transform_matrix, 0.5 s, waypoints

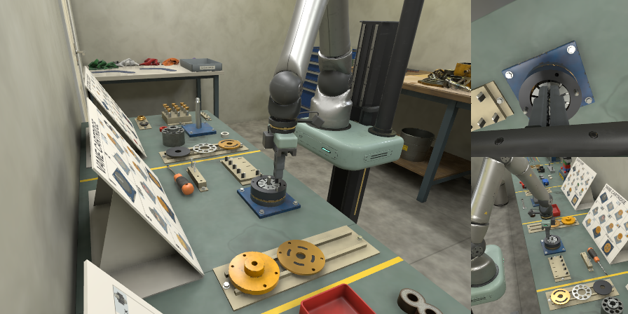R 407 225 84, 0 0 -100, 31 95 0, 2. Base. Camera 816 794 447, -40 -81 -42, -90 44 2
matrix: -0.949 0.315 -0.004 0.407 0.315 0.949 0.002 0.225 0.004 0.001 -1.000 0.084; gripper: 0.002
base: 0.000 0.000 0.000

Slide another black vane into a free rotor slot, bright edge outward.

matrix: -0.949 0.314 -0.004 0.407 0.314 0.949 0.002 0.224 0.004 0.001 -1.000 0.077; gripper: 0.000
